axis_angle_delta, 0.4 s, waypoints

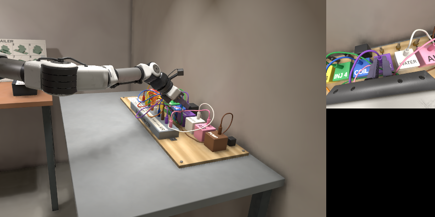R 980 217 102, 71 29 -65, 38 -93 -1, 11. Base. Camera 839 -816 443, 4 94 -33, 100 -2 6

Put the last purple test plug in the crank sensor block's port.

position: 1.1 0.2 0.0; rotation: 0.00 -0.97 -0.23 0.2; gripper: 0.0
base: 0.0 0.0 0.0
